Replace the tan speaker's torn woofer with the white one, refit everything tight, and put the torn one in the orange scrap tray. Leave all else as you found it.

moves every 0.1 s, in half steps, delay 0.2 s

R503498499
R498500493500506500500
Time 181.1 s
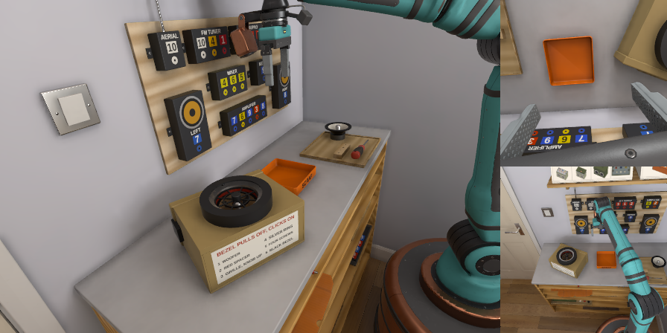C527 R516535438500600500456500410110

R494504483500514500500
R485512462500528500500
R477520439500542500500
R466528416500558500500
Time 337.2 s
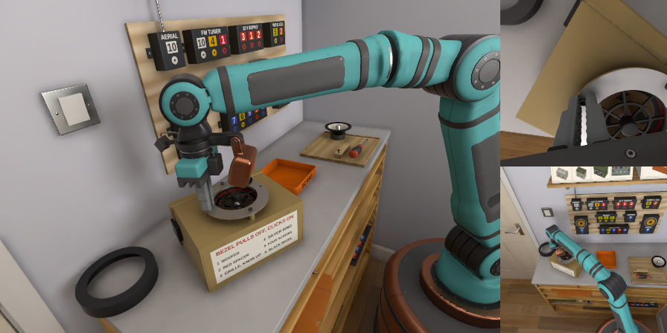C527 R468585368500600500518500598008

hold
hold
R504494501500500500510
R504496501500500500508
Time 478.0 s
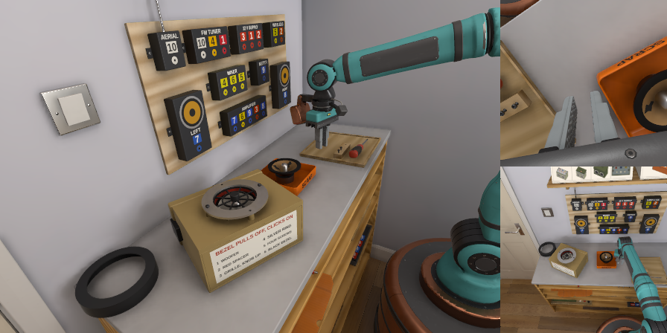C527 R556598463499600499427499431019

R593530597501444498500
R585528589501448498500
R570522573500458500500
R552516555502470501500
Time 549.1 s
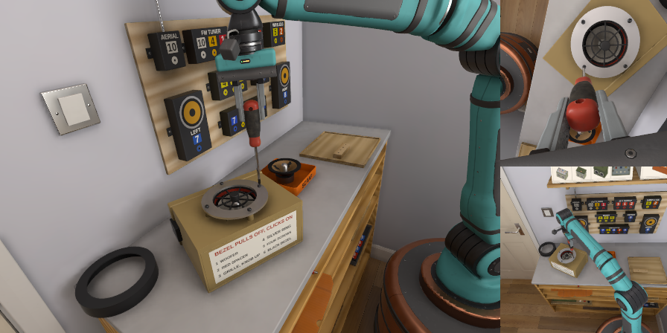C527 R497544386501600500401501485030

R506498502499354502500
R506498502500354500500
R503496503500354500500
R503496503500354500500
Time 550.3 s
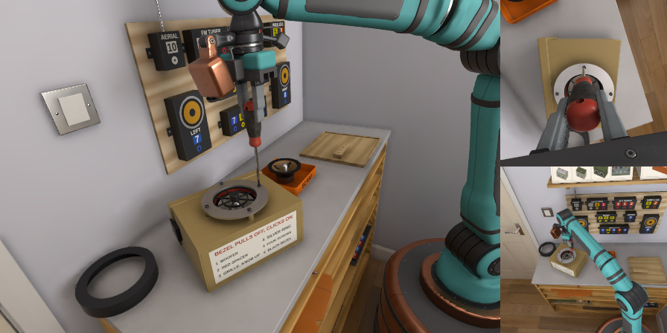C527 R497544386500600500574500433030

R504504501500600500500
R502504501500616500500
R503504499501622498500
R503504499501616498500
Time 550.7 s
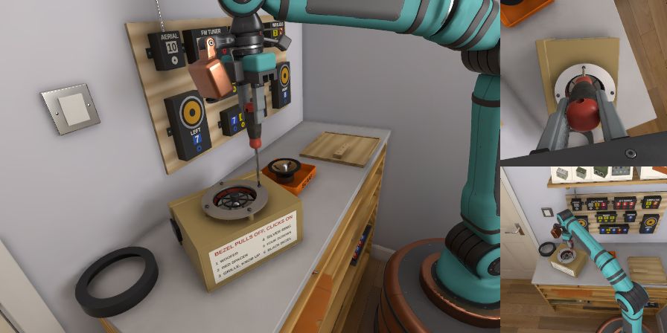C527 R497545386500600500560500420030

R503504499502586501500
hold
hold
R502504501500510500500
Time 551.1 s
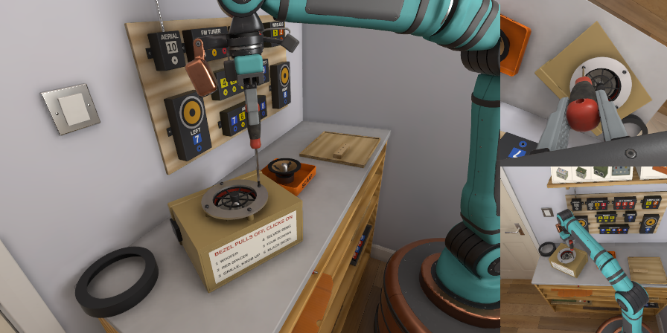C527 R497545386500600500500500400030

hold
hold
hold
R502504501500546500500
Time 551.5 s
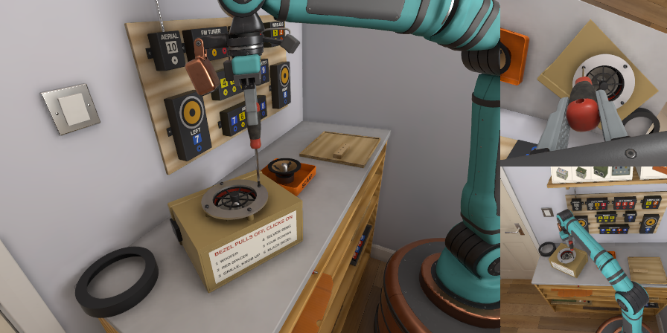C527 R497545386500600500494500400030

R502504501500592500500
R502504501500628500500
R500504500501642498500
R500504500501648498500
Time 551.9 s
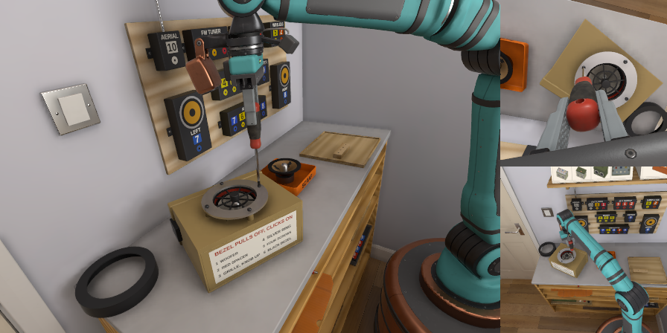C527 R497545386500600500476500403030

R500504500501644498500
R502504501500608500500
R502504501502566501500
hold
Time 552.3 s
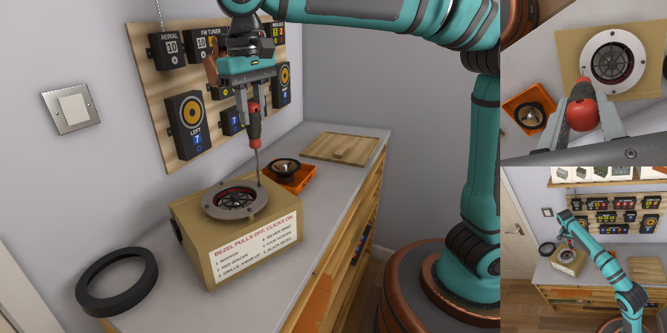C527 R497545386500600499411500453030

hold
hold
R502504501500506500500
hold
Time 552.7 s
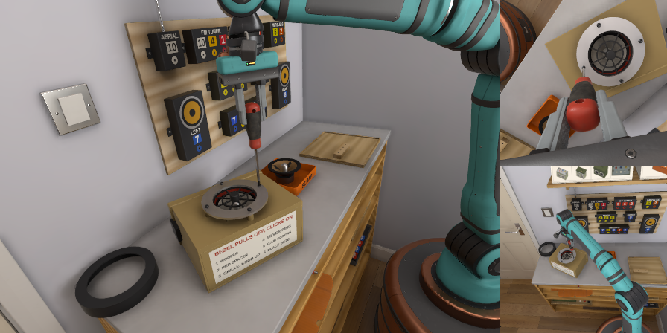C527 R497545386500600500405500470030

hold
R502500501500494500500
R504496501500484500500
R504488501500482500500
R504480501500480500500
R504474501500450500500
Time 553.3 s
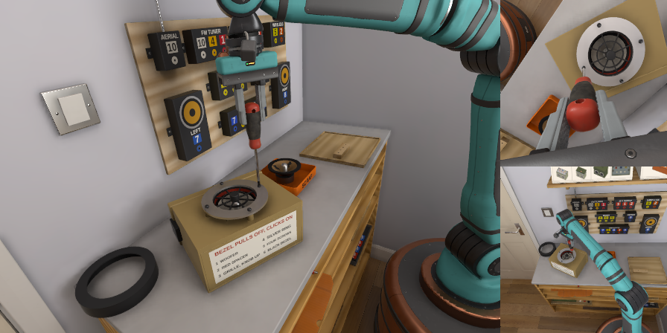C527 R497545386500600500405500467030

R500476500500412500500
R488480493499380502500
R476486484499364502500
R458490475499358502500
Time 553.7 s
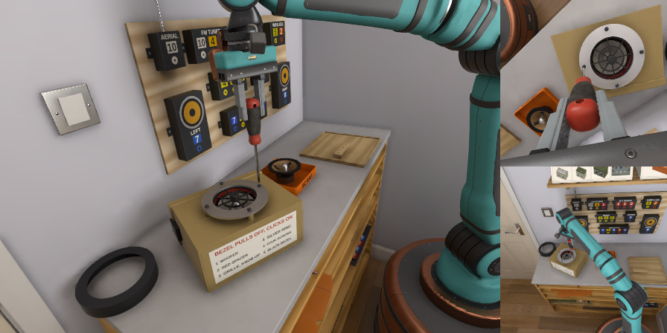C527 R497542386501600500416501445030

R442492467500356500500
R430494460500356500500
R421498454500356500500
R419498453500356500500
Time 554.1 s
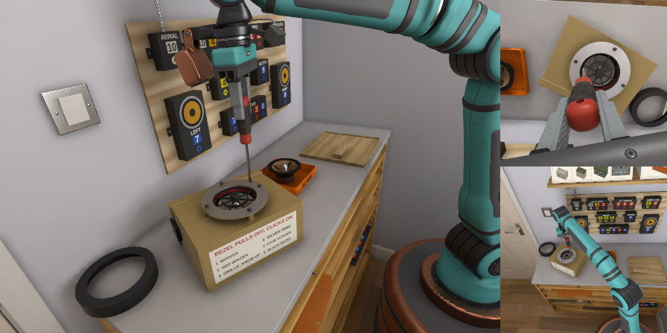C527 R491541382500600500477500403030

R421500454498356499500
R426502458498356499500
R436504462498356499500
R453506473499356502500
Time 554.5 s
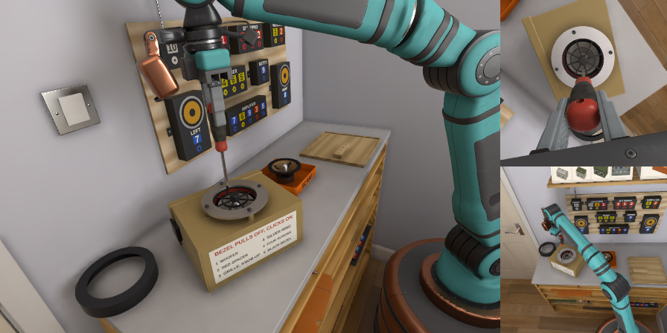C527 R478541375500600501553500415030

R469506481499354502500
R484508492500354500500
R493508495500362500500
R498512499500400500500
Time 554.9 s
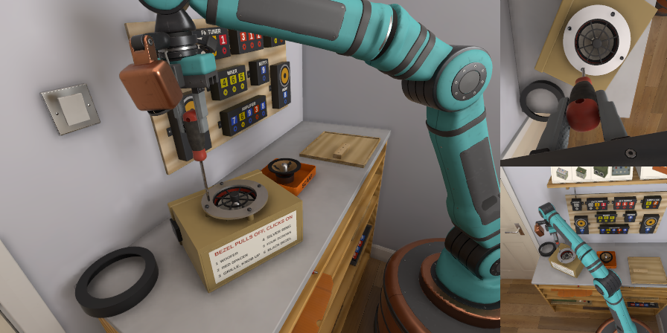C527 R469542369500600500598500479030

R502514501500450500500
R504510501500522500500
R504506501500580500500
R504504501500620500500
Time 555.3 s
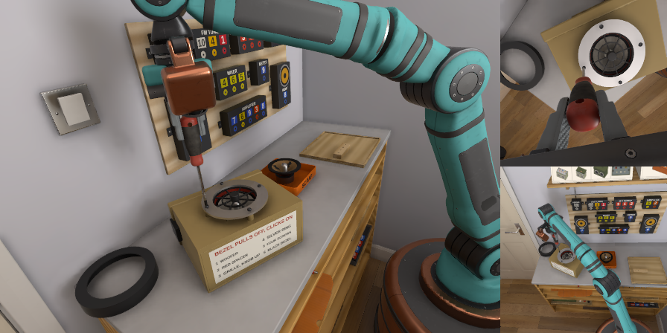C527 R468544369500600500592500538030

R504504501500638500500
R504504501500646500500
R504504500500648500500
R504504500500650500500
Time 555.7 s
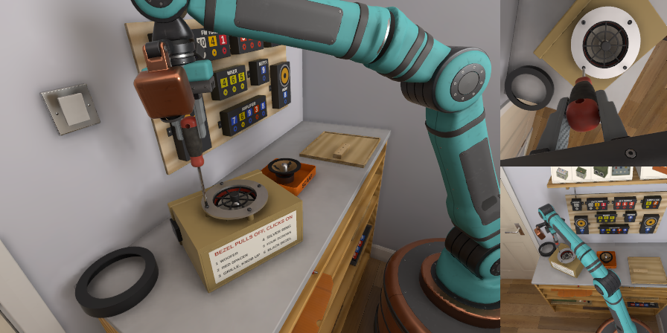C527 R468544369500600500599500488030

R504504500500650500500
R503504499500650500500
R503504499501650498500
R503504499501650498500
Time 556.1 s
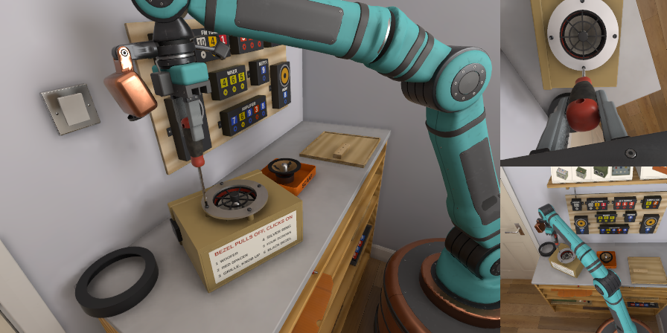C527 R468544369500600500560500420030

R503504499500650500500
R503504499502650501500
R503504499502650501500
R500504500501650498500
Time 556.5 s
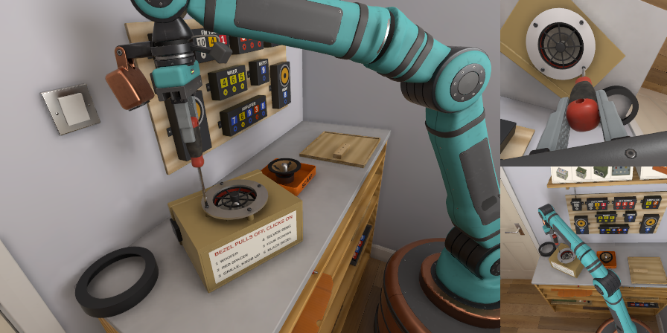C527 R468545368500600499473499404030

R500504500501648498500
R500504500501648498500
R502504501500650500500
R502504501500650500500
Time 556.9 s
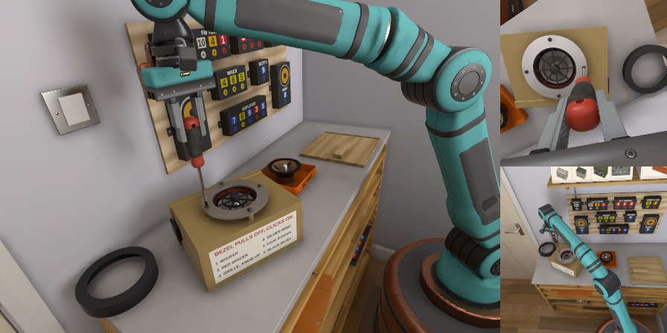C527 R468545368500600499412500453030

R501504503500650500500
R499504502501650498500
R499504502501642498500
R501502503501604498500
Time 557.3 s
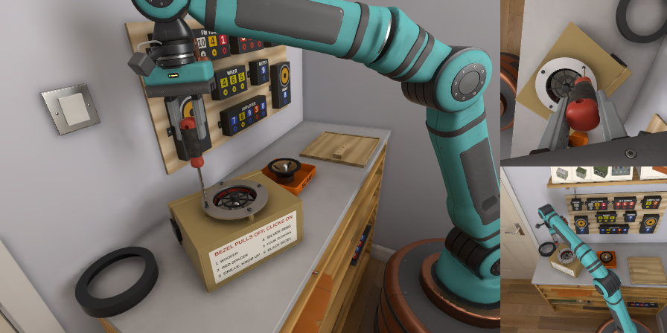C527 R468545368499600499402500522030

R502502501500560500500
hold
hold
hold
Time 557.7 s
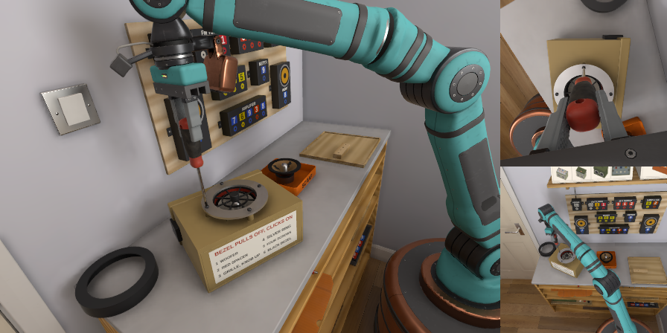C527 R467545368500600500433500574030

hold
R504496501500502500500
R504490501500494500500
R504488501500456500500
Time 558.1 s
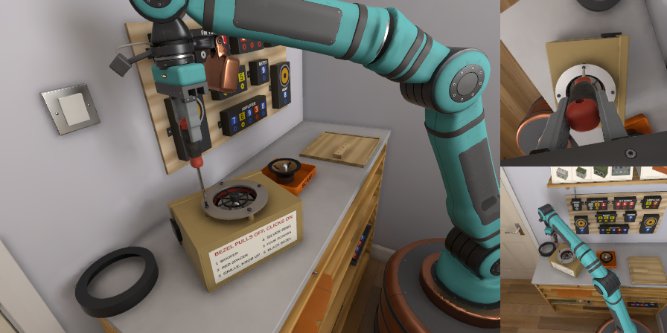C527 R467545368500600500436500577030

R504488500500412500500
R504490500500376500500
R504494500500360500500
R504496500499352502500
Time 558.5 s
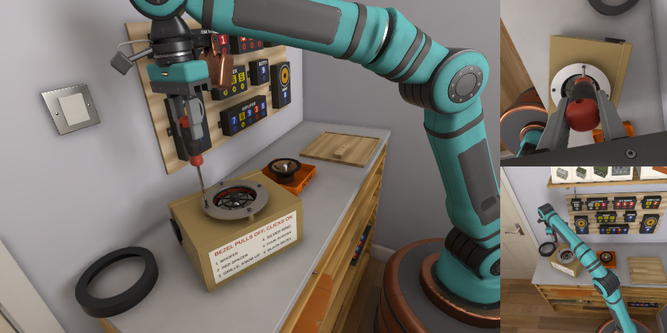C527 R467544368500600500417501556030

R506496500499350502500
R506496502499350502500
R506496502499350502500
R506496502499350502500
